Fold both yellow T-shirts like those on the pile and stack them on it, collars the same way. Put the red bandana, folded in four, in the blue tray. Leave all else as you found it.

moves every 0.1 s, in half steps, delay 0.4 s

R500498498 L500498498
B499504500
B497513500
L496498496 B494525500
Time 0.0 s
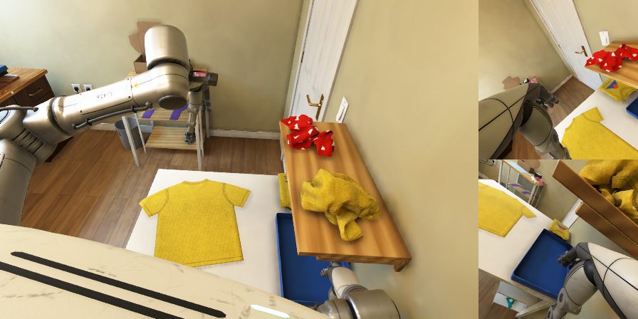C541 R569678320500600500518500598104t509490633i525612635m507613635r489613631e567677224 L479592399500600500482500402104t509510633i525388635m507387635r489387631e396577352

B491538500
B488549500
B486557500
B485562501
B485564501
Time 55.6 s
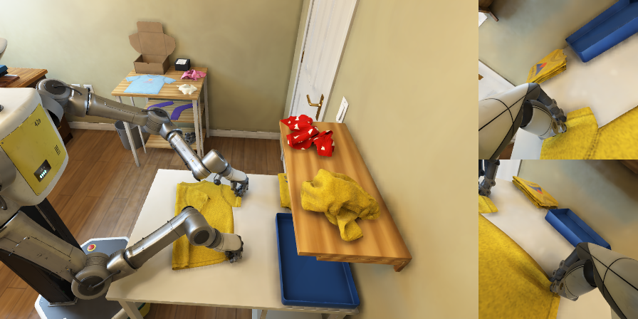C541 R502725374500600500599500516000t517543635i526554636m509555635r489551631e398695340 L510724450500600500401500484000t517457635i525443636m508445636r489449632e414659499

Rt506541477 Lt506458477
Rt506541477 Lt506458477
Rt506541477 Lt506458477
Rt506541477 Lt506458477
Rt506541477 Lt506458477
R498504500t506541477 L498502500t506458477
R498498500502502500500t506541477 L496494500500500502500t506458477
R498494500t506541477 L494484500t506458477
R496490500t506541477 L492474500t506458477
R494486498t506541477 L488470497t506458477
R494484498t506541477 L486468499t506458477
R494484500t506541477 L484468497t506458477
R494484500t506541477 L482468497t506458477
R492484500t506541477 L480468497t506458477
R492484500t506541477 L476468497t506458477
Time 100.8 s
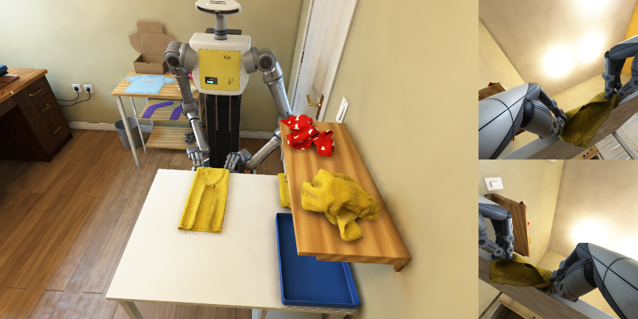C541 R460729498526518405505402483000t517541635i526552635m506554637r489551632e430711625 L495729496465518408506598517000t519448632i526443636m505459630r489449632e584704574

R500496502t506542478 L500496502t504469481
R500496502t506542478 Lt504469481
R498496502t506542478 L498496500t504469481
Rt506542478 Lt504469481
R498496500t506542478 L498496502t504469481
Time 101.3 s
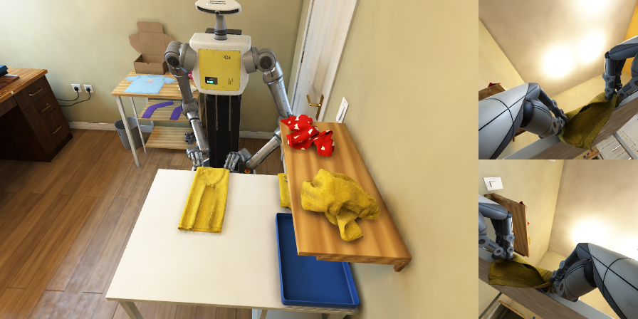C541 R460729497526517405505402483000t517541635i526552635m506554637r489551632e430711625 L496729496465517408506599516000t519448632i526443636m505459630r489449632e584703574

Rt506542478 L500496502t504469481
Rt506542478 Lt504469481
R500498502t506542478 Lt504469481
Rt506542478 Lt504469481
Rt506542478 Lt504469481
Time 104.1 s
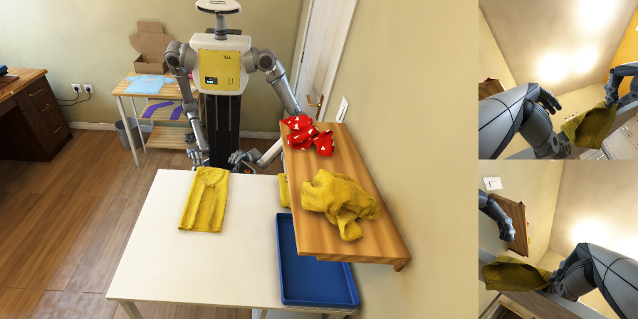C541 R460728497526517405505402483000t517541635i526552635m506554637r489551632e430710625 L502728501447518417509598515064t512489634i525409636m506409635r489409631e596695569

Rt506542478 L504504500500506498500
Rt506542478 L504504502500506498500
Rt506542478
Rt506542478
Rt506542478
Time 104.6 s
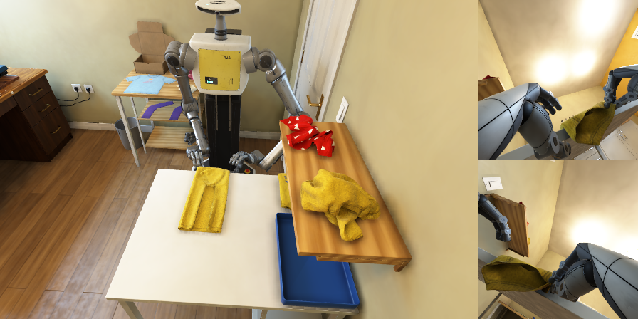C541 R460728497526517405505402483000t517541635i526552635m506554637r489551632e430710625 L503730501442517420510599514064t512489634i525409636m506409635r489409631e598693567

Rt506542478
Rt506542478
Rt506542478
Rt506542478
Rt506542478 L496498502
Rt506542478
Rt506542478 L498498502
Rt506542478
Rt506542478
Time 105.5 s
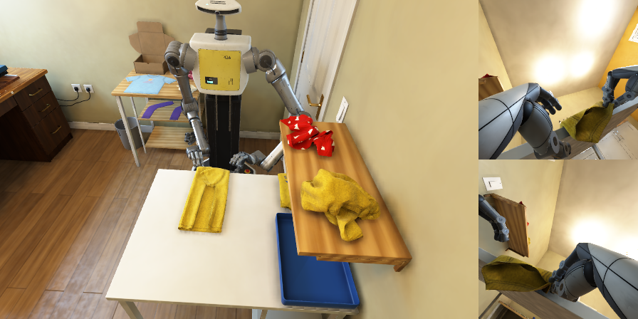C541 R460728497526517405505402483000t517541635i526552635m506554637r489551632e430710625 L504730501440518422511598514064t512489634i525409636m506409635r489409631e598692566

Rt506542478 L498498504500498500500
Rt506542478 L496494508502494498500
Rt506542478 L493492514506488496500
Rt506542478 L493490518508484496500
Rt506542478 L493488520510480496500
Rt506542478 L493484520510476494500
Rt506542478 L491482522512474493500
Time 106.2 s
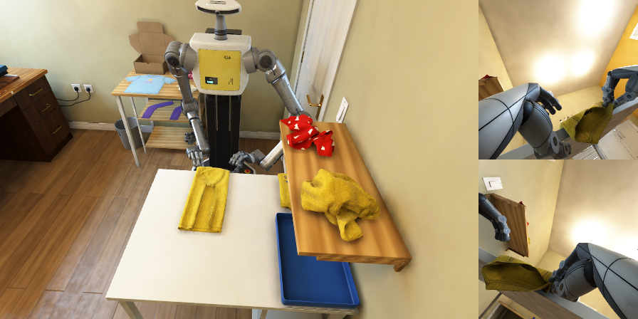C541 R460728497526517405505402483000t517541635i526552635m506554637r489551632e430710625 L503730502442519421511598516064t512489634i525409636m506409635r489409631e598693567

Rt506542478 L491482522512472493500
Rt506542478 L493480518516476491500
Rt506542478 L493476514524486491500
Rt506542478 L495474514531496489500
Rt506542478 L497474514533498489500
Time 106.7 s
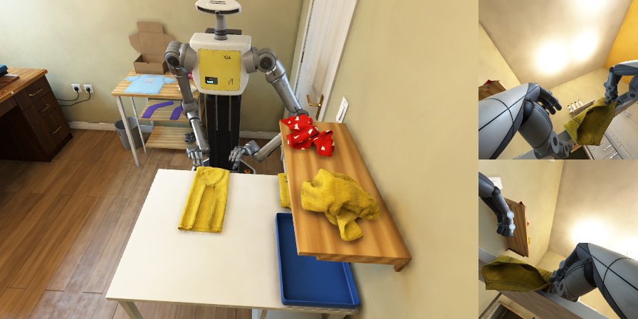C541 R460728497526517405505402483000t517541635i526552635m506554637r489551632e430710625 L503727506458529414512596527064t512489634i525409636m506409635r489409631e598696579

Rt506542478 L497472512533498489500
Rt506542478 L496470510531498489500
Rt506542478 L496470510529498489500
Rt506542478 L496472508526498491500
Rt506542478 L498476504524498491500
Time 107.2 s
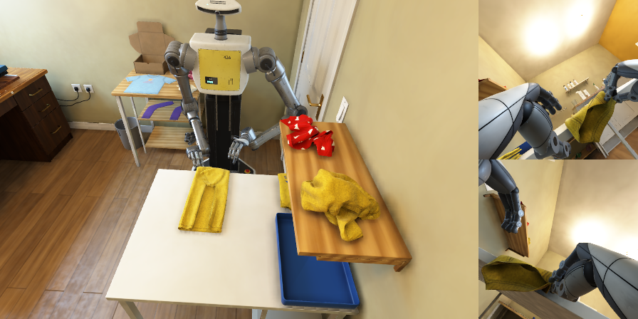C541 R460728497526517405505402483000t517541635i526552635m506554637r489551632e430710625 L502722510473555421517583552064t512489634i525409636m506409635r489409631e598696593

Rt506542478 L498478502522498493500
Rt506542478 L498482502518498493500
Rt506542478 L498486502514500495500
Rt506542478 L498490502510500496500
Rt506542478
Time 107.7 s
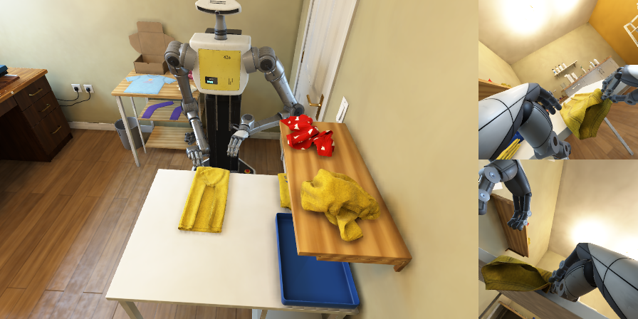C541 R460728498526517405505402483000t517541635i526553635m506554637r489551632e430710625 L502716512479575438523566572064t512489634i525409636m506409635r489409631e596698602

Rt506542478
Rt506542478 L500498502
Rt506542478
Rt506542478 Le485506521
Rt506542478 Le464516552
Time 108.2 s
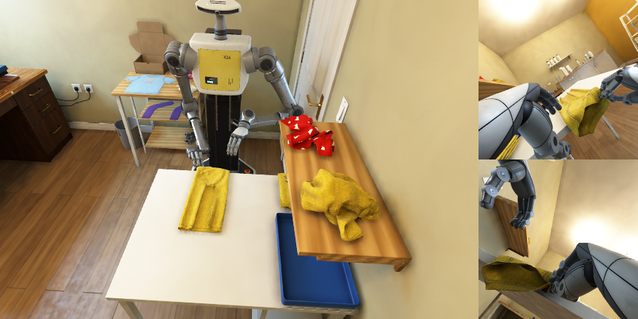C541 R460728497526517405505402483000t517541635i526553635m506554637r489551632e430710625 L502714513482582445525558578064t512489634i525409636m506409635r489409631e594699599

Rt506542478 Le445520574
Rt506542478 L498498502e436518579
Rt506542478 Le439512569
Rt506542478
Rt506542478 Le483502517
Rt506542478
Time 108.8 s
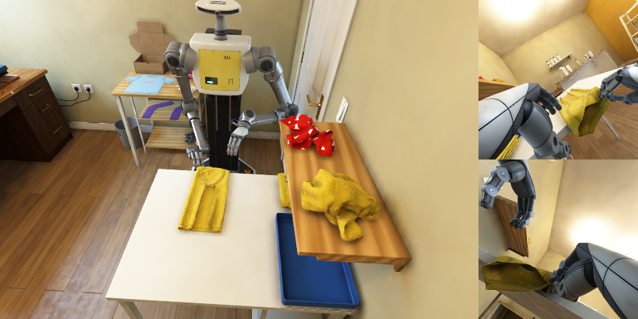C541 R460728497526517405505402483000t517541635i526553635m506554637r489551632e430711625 L502714513482582446525557578064t512489634i525409636m506409635r489409631e588702608

Rt506542478
Rt506542478
Rt506542478 L500500502498500500500t500502500i500498500m500498500r500498500
Rt506542478 L500504502494500502500t499505500i500494500m500494500r500494500
Rt506542478 L500508502488500503500t499505500
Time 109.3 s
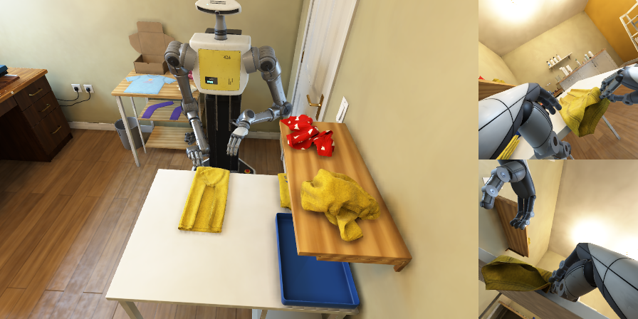C541 R460728497526517405505402483000t517541635i526553635m506554637r489551632e430710625 L501714513482582445525558578064t512489634i525409636m506409635r489409631e580703618

Rt506542478 L500510502482500505500
Rt506542478 L500510502478502507500e457492562
Rt506542478 L500514504478502507500e445492566
Rt506542478 L500522504480504507500e480494533
Rt506542478 L498530504478504507500e558494467
Rt506542478 L498532500472504509500e612490409
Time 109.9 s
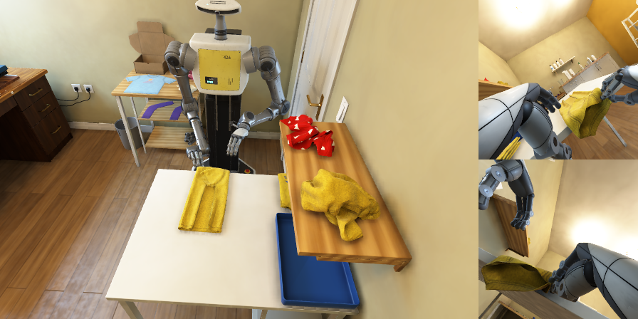C541 R460728497526517405505402483000t517541635i526553635m506554637r489551632e430710625 L502715513480577439523564573074t511494634i525404636m506404635r489403631e577703624

Rt506542478 L502526498467504513500e605490391
Rt506542478 L500524498465506512500e571494397
Rt506542478 L498524498465504512500e536502412
Rt506542478 L496524494467502513500
Rt506542478 L494524490469500511500
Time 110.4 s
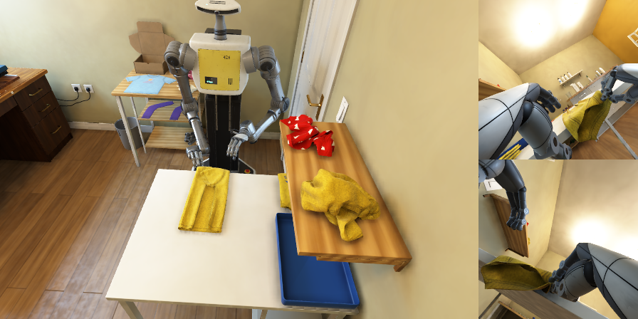C541 R460728498526517405505402483000t517541635i526553635m506554637r489551632e430710625 L501720513475563426521578559075t511494634i525404636m506403635r489403631e581701624

Rt506542478 L495524488469498511500
Rt506542478 L495522486472498509500
Rt506542478 L495520486476500507500
Rt506542478 L495516488482500507500e476514455
Rt506542478 L494512490486498505500e480510459
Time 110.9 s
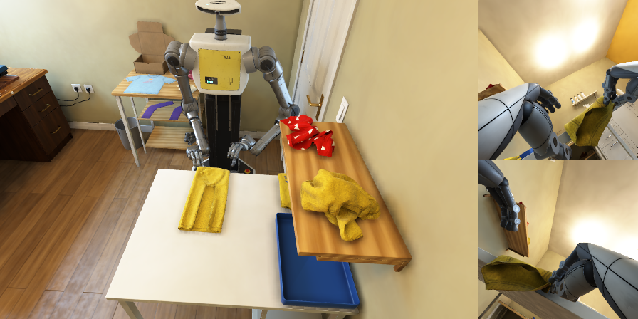C541 R460728498526518405505402483000t517541635i526553635m506554637r489551632e430710625 L501727511468532411511595530075t511494634i525404636m506403635r489403631e589702603

Rt506542478 L496506494490498504500e487506471
Rt506542478
Rt506542478
Rt506542478
Rt506542478
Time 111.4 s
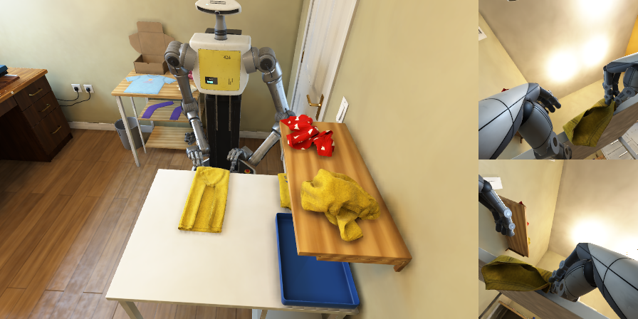C541 R460728497526518405505402483000t517541635i526553635m506554637r489551632e430710625 L499731507467511406504599510075t511494634i525404636m506403635r489403631e581706592

Rt506542478 L498498498
Rt506542478 L496500492
Rt506542478 L493500486498500500500
Rt506542478 L491500482e493502474
Rt506542478 L491498476498502500500e494500462
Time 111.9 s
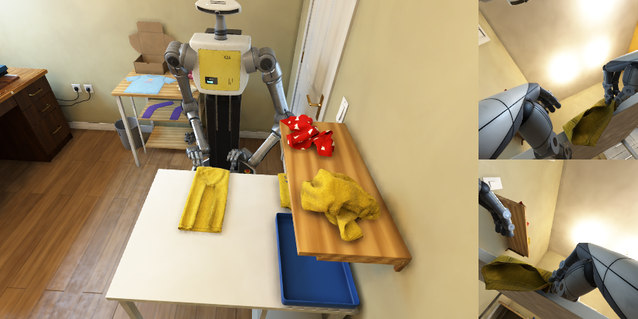C541 R460728497526517405505402483000t517541635i526553635m506554637r489551632e430710625 L499731507467509406503600508075t511494634i525404636m506403635r489403631e581707590

Rt506542478 L491500474498502500500e492500462
Rt506542478 L489500471496500502500e485502467
Rt506542478 L489502473
Rt506542478 L489500475498500500500
Rt506542478 L489500475498500500500
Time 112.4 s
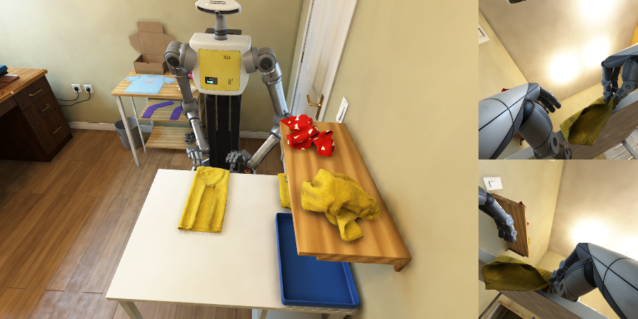C541 R460728497526517405505402483000t517541635i526553635m506554637r489551632e430710625 L498731503467508406503600507075t511494634i525404636m506403635r489403631e579707585

Rt506542478 L491500480498500500500
Rt506542478 L495500486498500500500
Rt506542478 L496498492
Rt506542478
Rt506542478 L498498500
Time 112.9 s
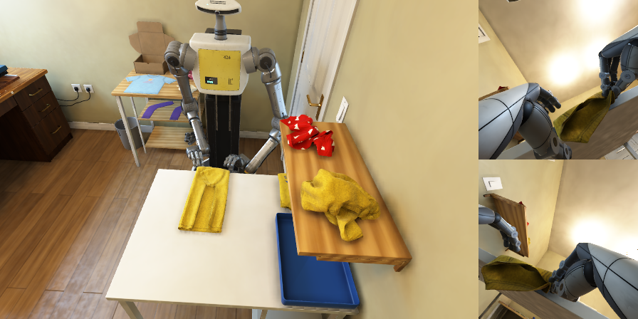C541 R460728497526517405505402483000t517541635i526553635m506554637r489551632e430710625 L495732495466505406502600505075t511494634i525404636m506403635r489403631e575708578

Rt506542478
Rt506542478 Lt500499500i500499500r500501500
Rt506542478 L498498502t501496500i500502500m500504500r500504500
Rt506542478 L496494502t501493500i500506500m500507500r500508500
Rt506542478 L494492500t502490500i500509500m500510500r500510500
Rt506542478 L496492500t502489500i500510500m500511500r500511500
Rt506542478 L496492502t502490500i500510500m500511500r500511500
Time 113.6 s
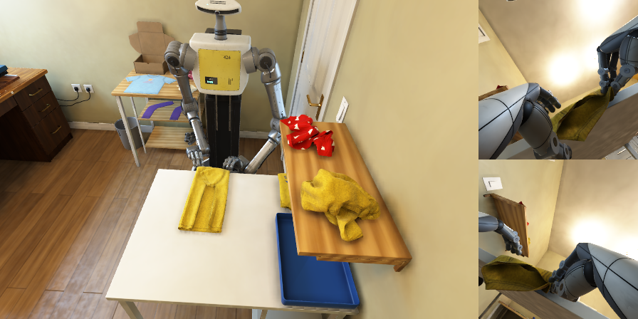C541 R460728497526517405505402483000t517541635i526553635m506554637r489551632e430710625 L494732493466504406502600504075t511494634i525404636m506403635r489403631e574708576

Rt506542478 L496492502t502491501i500511500m500511500r500511500
Rt506542478 L496492502498500502500t501491501i500511500m500511500r500511500
Rt506542478 L498492502t501491500i500507500m500505500r500505500
Rt506542478 L498492504t501496500i500506500m500505500r500504500
Rt506542478 L500492506t500497499i500503499m500501499r500504500
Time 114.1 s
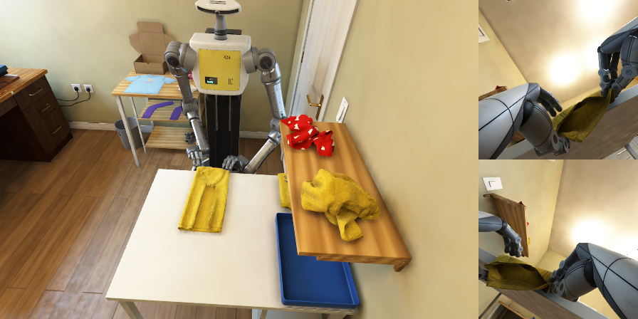C541 R460728497526517405505402483000t517541635i526553635m506554637r489551632e430710625 L493730493466504406502600504048t513481634i525415636m506417636r489417631e574708576

Rt506542478 L500492506t501491498i499506499m500504499r500507500
Rt506542478 L500494506t501490497i499506498m500504499
Rt506542478 L500494508t501489498i499505499
Rt506542478 L500492510500500500500t501488497i500504499r500502500
Rt506542478 L500492508t500494499m500502500
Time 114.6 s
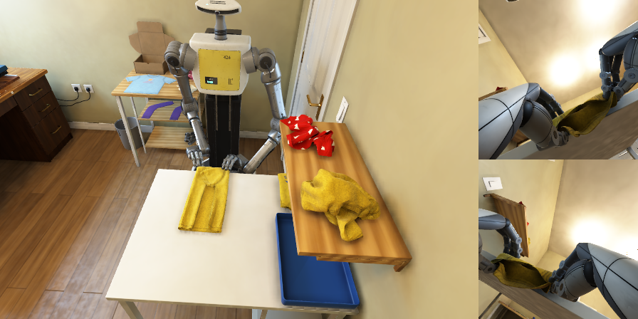C541 R460728497526517405505402483000t517541635i526553635m506554637r489551632e430710625 L493729493466503406501600503028t515472635i525428636m506428635r489428631e574708576

Rt506542478 L500494506t499498500r500502500
Rt506542478 L502494506t499501500r500502500
Rt506542478 L502494508t499503501i500500501r500503500
Rt506542478 L502494508t499503501i500499501
Rt506542478 L500494508t499502501
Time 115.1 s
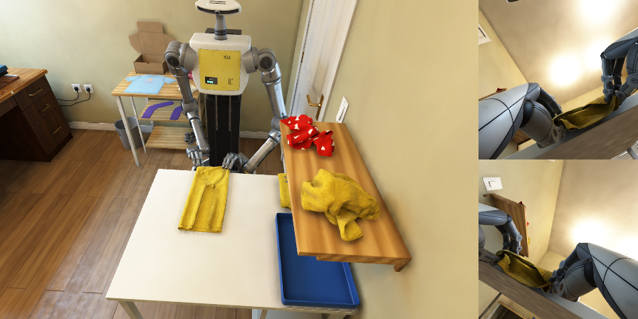C541 R460728498526517405505402483000t517541635i526553635m506554637r489551632e430710625 L493727495466504406501600503011t517461632i524435634m506432635r489434631e575708577

Rt506542478 L500494506
Rt506542478 Lr500501500
Rt506542478 Lt500501500
Rt506542478
Rt506542478 Lt500502500
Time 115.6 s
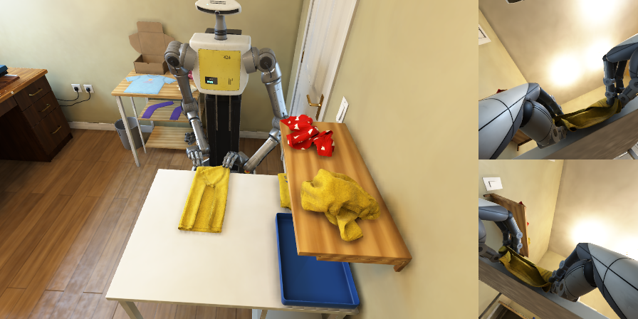C541 R460728497526517405505402483000t517541635i526553635m506554637r489551632e430710625 L493726496466504406501600503014t516464633i524434635m506433635r489437631e576707578

Rt506542478 Lm500500501
Rt506542478 Lt500493498i500504499m500502500
Rt506542478 Lt502481494i499510497m500506498
Rt506542478 Lt502475491i499513495m500508497
Rt506542478 Lt502479492i499511496
Rt506542478 Lt501480492i498512496m500506498r500501500
Rt506542478 L500496502t502479491m500507498r500502500
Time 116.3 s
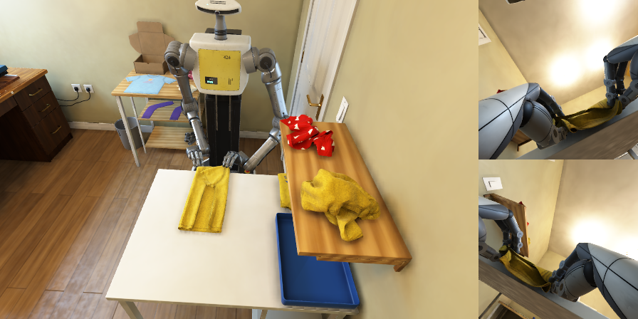C541 R460728497526517405505402483000t517541635i526553635m506554637r489551632e430710625 L493726496466504406501600503011t517462633i524436634m506434635r489438631e577707579

Rt506542478 Lt502477489i498515494m500508497r500503500
Rt506542478 Lt502476489i498517494m499509497
Rt506542478 L500498502t503474488i498517493r500502500
Rt506542478 L500496502t503473487i497518493m499510496
Rt506542478 Lt503471486i498519492m500510496r500502500
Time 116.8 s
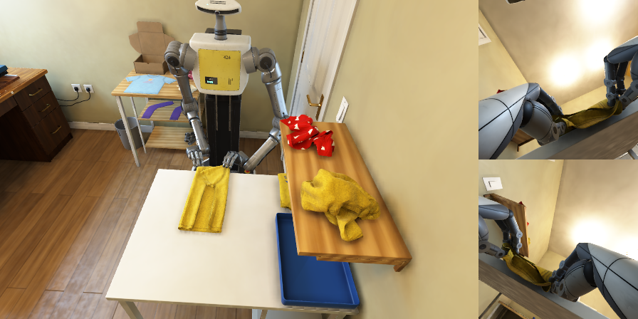C541 R460728497526517405505402483000t517541635i526553635m506554637r489551632e430710625 L493726496466503406501600503002t518456632i524438634m507437634r489439631e577707579

Rt506542478 Lt503470485i498520491m500511495
Rt506542478 Lt504469484i497521491
Rt506542478 L500498500t504468483m499513494r500501500
Rt506542478 Lt504467482i495522490
Rt506542478 L500498502t504468483
Rt506542478 Lt504468483i498524489r500501500
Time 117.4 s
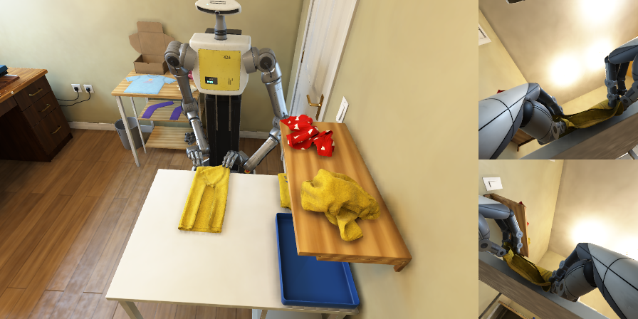C541 R460728497526517405505402483000t517541635i526553635m506554637r489551632e430710625 L494725496466503406501600503002t518456632i526439635m506438635r489443631e577707579

Rt506542478 Lt503470484i491521491m500512495
Rt506542478 Lt503470484r500502500
Rt506542478 Lt503470483
Rt506542478 Lt504469483m500513494r500502500
Rt506542478 Lt504469483
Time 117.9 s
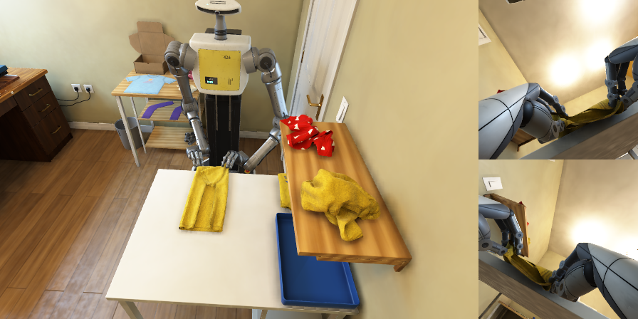C541 R460728497526517405505402483000t517541635i526553635m506554637r489551632e430710625 L494725496466503406501600503000t518452631i531440635m506440635r489444631e577707579

Rt506542478 Lt504469483
Rt506542478 Lt504468483i489520491
R504500502t506542478 L504498500t504468483 B500498500
R508500500t506542478 L510498500t504468482i491524489 B500496500
R514498501t506542478 L514498501t504468482i499529487m500513494r500501500 B500493500
R518498501t506542478 L518500501t504468482 B500490500
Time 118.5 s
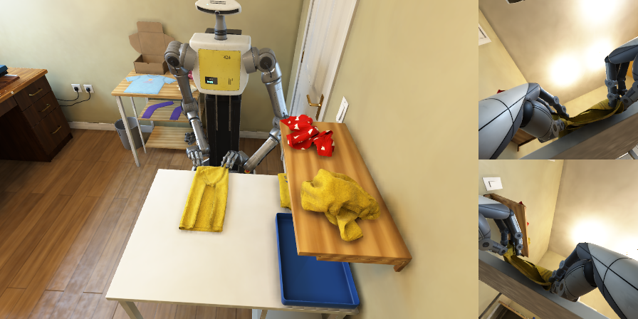C541 R460728497526517405505402483000t517541635i526553635m506554637r489551632e430710625 L494725496466503406501600503000t518452632i532441635m506440636r489447631e577707579

R522500501t506542478 L522498501t504468482m499514493 B500488500
R524500501t506542478 L524498501t504468482 B500486500
R528498499t506542478 L528498501t504468482 B500485500
R530498499t506542478 L528498501t504468482 B500485500
R528498501t506542478 L526498501t504468482 B500485500
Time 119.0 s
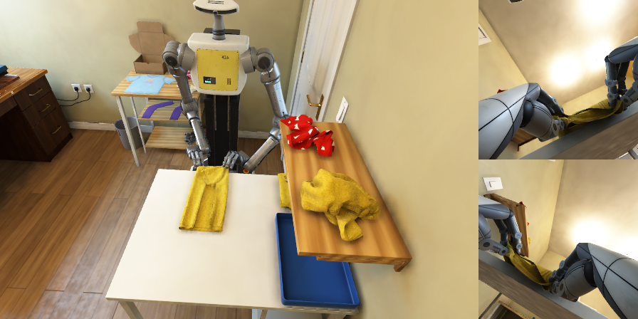C541 R461728497526517405505402483000t517541635i526553635m506554637r489551632e429710625 L494725496466504406501600503000t518452632i527438637m507440636r489447631e577706579

R526498501t506542478 L526500499t504468482 B500486500
R522498501t506542478 L524498499t504468482 B500488500
R518498501t506542478 L518498501t504468482 B500490500
R514498501t506542478 L514498501t504468482e508496506 B500492500
R508498500t506542478 L508500500t504468482e504500506 B500495500
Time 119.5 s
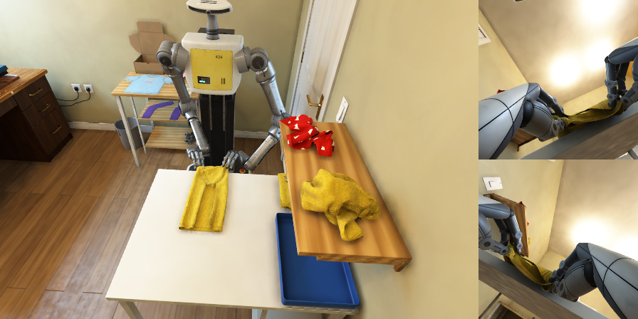C541 R461728498526517405505402483000t517541635i526553635m506554637r489551632e426710624 L494725496466504406501600503000t518451632i528438637m505441636r489448631e574704580

Rt506542478 L504498502t504468482e502500502
Rt506542478 Lt504468482e502500500
Rt506542478 L500498502t504468482
Rt506542478 Lt504468482
Rt506542478 Lt504468482
